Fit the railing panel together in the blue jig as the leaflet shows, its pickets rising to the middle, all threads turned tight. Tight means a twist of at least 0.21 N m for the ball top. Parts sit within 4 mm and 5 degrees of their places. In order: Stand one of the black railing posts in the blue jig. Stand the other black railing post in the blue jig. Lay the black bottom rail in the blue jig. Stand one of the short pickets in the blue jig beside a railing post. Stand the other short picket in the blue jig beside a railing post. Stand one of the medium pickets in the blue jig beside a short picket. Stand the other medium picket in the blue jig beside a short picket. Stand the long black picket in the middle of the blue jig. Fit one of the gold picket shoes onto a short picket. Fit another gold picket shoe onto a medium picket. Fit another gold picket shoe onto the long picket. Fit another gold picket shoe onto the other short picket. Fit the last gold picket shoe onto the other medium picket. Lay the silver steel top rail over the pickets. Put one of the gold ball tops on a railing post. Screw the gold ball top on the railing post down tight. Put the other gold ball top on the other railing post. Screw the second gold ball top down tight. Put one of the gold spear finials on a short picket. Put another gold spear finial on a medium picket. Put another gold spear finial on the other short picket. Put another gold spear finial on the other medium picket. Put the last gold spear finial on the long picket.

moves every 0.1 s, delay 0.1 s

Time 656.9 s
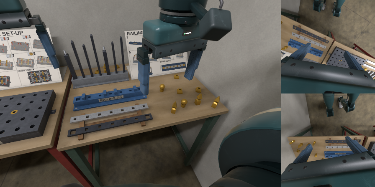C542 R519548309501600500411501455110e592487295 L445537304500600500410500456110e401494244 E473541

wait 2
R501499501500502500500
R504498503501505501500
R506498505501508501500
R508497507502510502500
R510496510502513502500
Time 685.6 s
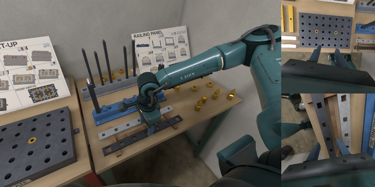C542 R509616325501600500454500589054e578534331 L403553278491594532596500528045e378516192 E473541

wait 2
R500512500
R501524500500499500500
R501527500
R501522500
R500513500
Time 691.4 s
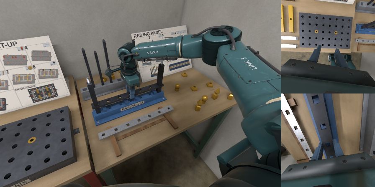C542 R490612368501600501454500589032e555536335 L403553278491594532596500528045e378516192 E473541

R500509500e498502500
Re500500500
R500499500
hold
R500501500500501500513
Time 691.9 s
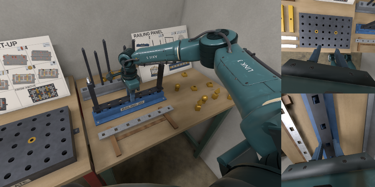C542 R490616368501600501454500589032e554538336 L403553278490594532596500528045e378516192 E473541

hold
hold
R500500499
R500498499
R500487500
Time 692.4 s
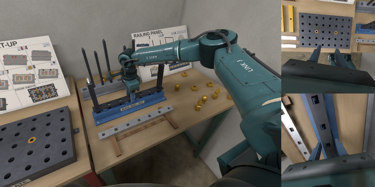C542 R490616368501600501454499589045e554538336 L403553278491594532596500528045e378516192 E473541

R499475501501501500493
R494471503502505503500
R489474506504511505500
R483479510507519508500
R479484513509524511500
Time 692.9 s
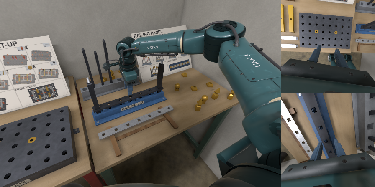C542 R487604370496600506466493594038e556533335 L403553278491594532596500528045e378516192 E473541

R477487514510526512500
R477487514510526511500e492490499
R477487514510526511500
R478487514510526512500
R479487514508525514500
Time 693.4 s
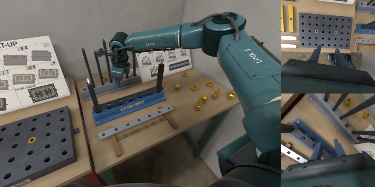C542 R474597377483594530515473595038e553528335 L403553278491594532596500528045e378516192 E473541

R478486514507524517500
R477486514506523519500
R477486513506522520500
R477486514506522521500
R478486514505521521500
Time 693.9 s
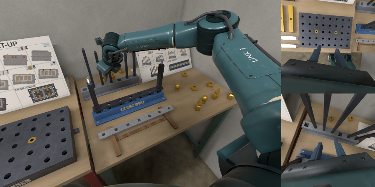C542 R462589384471581550562476575038e549527334 L403553278491594532596500528045e378516192 E473541

R479486514505520521500
R481487513505519519500
R485489510504516515500
R489493507503511511500
R494497503501506506500
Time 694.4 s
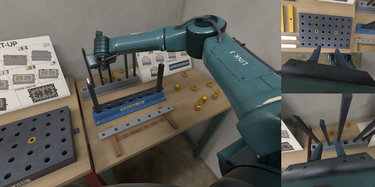C542 R452582391466566567587496549038e542530334 L403553278491594532596500528045e378516192 E473541

hold
hold
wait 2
R497506507500499500500
R493512514
R491516517
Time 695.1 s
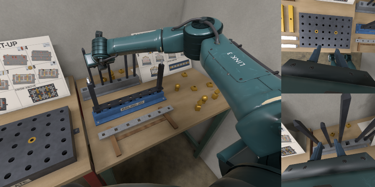C541 R450583392465564568589499546038e540531334 L403553278491594532596500528045e378516192 E473541

R491515516
R492513514
R494511512
R497507507
hold
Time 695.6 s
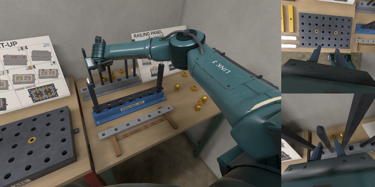C542 R446590400465565568589499546038e532538333 L403553278490594532596500528045e378516192 E473541

hold
R500500500501500501462
hold
R500500500500500500500
hold
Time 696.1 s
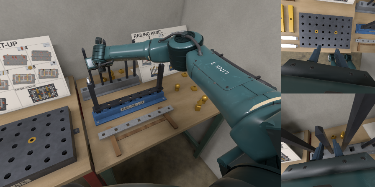C542 R446591401464564569589499547025e532538333 L403553278491594532596500528045e378516192 E473541

hold
hold
hold
hold
R500488500
R500476500e502484499
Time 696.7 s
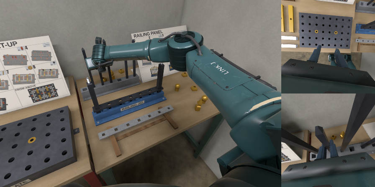C542 R446591401465564568589499546012e532538333 L403553278491594532596500528045e378516192 E473541

R500466500
R500464499
R500464499
R502467495
R507476482
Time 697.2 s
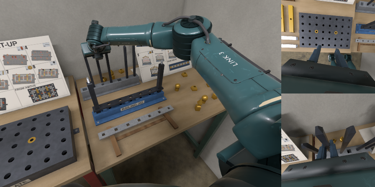C542 R446573400465564568589499546012e533530333 L403553278491594532596500528045e378516192 E473541

R513487469
R517496459
R519500454e528487500
R519502452e526488499
R520503453e523492499
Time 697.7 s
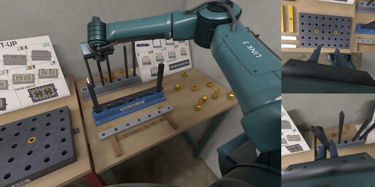C542 R454568381465563569589499546012e546522333 L403553278491594532596500528045e378516192 E473541

R519503454e519493498
R518503457
R514502465
R510501476
R505500488
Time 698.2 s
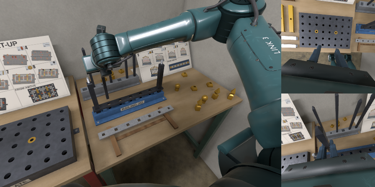C542 R463570360464564568589499547012e555519332 L403553278491594532596500528045e378516192 E473541

R502500496
hold
hold
R499509500
R499516499
R499517499
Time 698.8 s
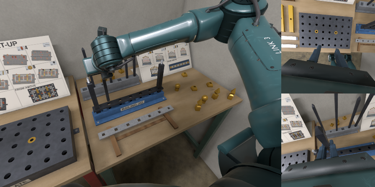C542 R464571358465564568589500546012e556519332 L403553278491594532596500528045e378516192 E473541

R500513499
R500512500e498503501
R500516500499500499500
R500521500
R501525499
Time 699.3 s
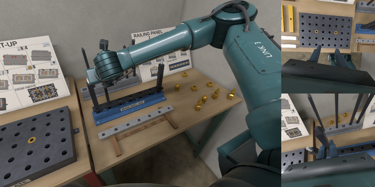C542 R463580358465564568589499547012e554523333 L403553278491594532596500528045e378516192 E473541

R501524499
R500519499
R500511499
hold
hold
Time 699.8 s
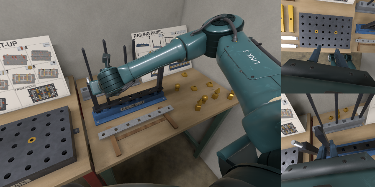C542 R464590358465564568589499546012e552529335 L403553278491594532596500528045e378516192 E473541

hold
R500500500500500500500
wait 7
R500499500500500500513
R500501500
hold
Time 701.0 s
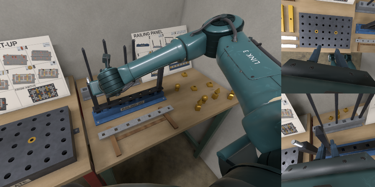C542 R464590357465564568589499547020e552529335 L403553278491594532596500528045e378516192 E473541

R501502500
hold
R503495495
R507486486499500500513
R515480481
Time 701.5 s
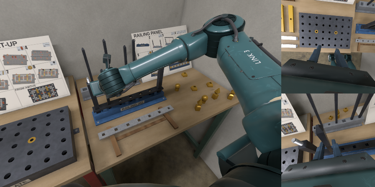C542 R465589356465564568588499547025e553529335 L403553278491594532596500528045e378516192 E473541

R524479481500500500500
R534485491e535490494
R543493505e548497491
R548499514e556503487
R550501516e558507482
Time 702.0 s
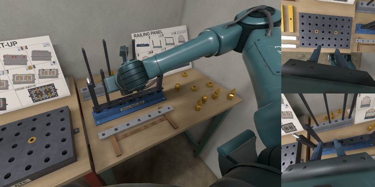C541 R482581352465564568588500547038e569525332 L403553278491594532596500528045e378516192 E473541

R547500520e556508478
R543500527e548510477
R529501537e531507484
R511501545e508501496
R494501549e487499508
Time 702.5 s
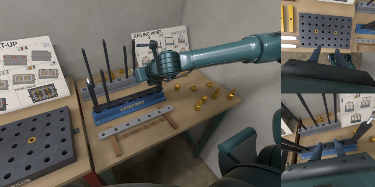C541 R502582367464565568588500547038e594529322 L403553278490594532596500528045e378516192 E473541

R483500548500500500500e476496514
R478500547e469494516
R476500546e465496516
R475501545e464499515
R476500543e463499513
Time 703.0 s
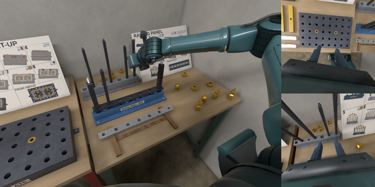C542 R492582393465565567588499547038e582527328 L403553278490594532596500528045e378516192 E473541

R480500537
R484500528
R490500516
R496500506
hold
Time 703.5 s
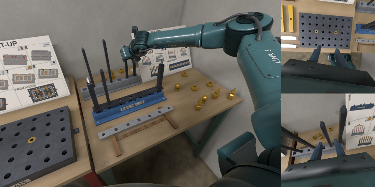C542 R484582408465565568588499547038e567528333 L403553278490594532596500528045e378516192 E473541

hold
R496506507
R492512514
R490515516
R491514516
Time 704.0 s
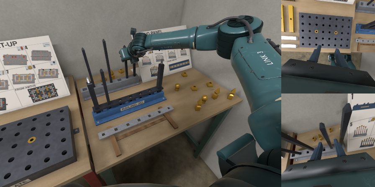C542 R482586412465565568588499547038e563530334 L403553278491594532596500528045e378516192 E473541

R492513514
R494511512
R497507507
R499502502501501501500
hold
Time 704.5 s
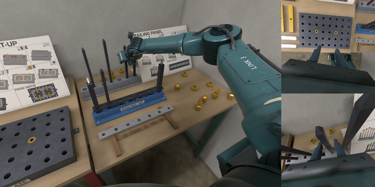C542 R479591418465565568588499547038e555535335 L403553278491594532596500528045e378516192 E473541

R500500500500500500462
hold
R500500500
hold
hold
